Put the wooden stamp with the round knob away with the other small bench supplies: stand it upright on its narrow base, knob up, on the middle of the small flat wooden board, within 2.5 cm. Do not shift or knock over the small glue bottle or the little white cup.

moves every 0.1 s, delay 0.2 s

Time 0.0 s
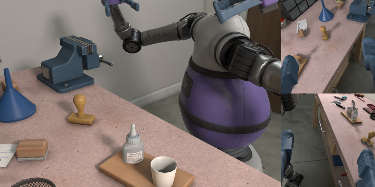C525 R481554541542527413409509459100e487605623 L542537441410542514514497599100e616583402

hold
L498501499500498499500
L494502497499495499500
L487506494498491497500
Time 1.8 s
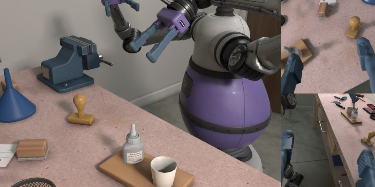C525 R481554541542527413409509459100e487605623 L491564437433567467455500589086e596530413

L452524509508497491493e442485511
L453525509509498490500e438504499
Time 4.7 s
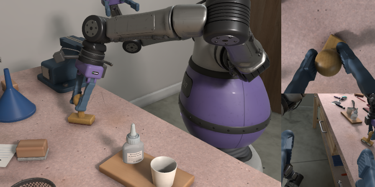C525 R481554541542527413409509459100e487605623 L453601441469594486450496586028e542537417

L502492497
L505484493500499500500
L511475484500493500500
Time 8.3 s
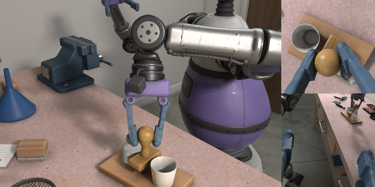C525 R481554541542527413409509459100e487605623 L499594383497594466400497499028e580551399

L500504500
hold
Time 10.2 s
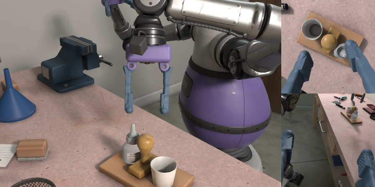C525 R481554541542527413409509459100e487605623 L500574388497594465400496499053e579540404

L500499500
hold
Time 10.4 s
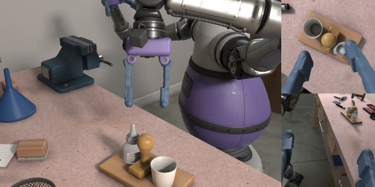C525 R481554541542527413409509459100e487605623 L500573389497594466400496499053e579540404

hold
hold
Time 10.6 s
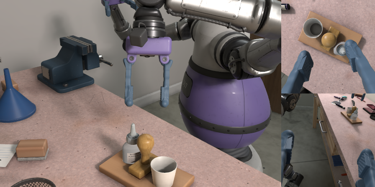C525 R481554541542527413409509459100e487605623 L500573389497594466400496499053e579540404

hold
hold
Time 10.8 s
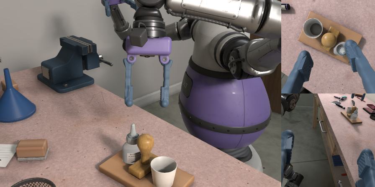C525 R481554541542527413409509459100e487605623 L500573389497594466400496499053e579540404

hold
hold
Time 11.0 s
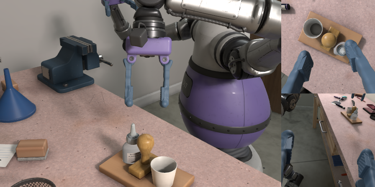C525 R481554541542527413409509459100e487605623 L500573389497594466400496499053e579540404

hold
hold
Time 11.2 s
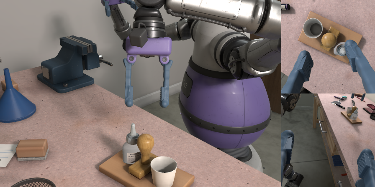C525 R481554541542527413409509459100e487605623 L500573389497594466400497499053e579540404

done
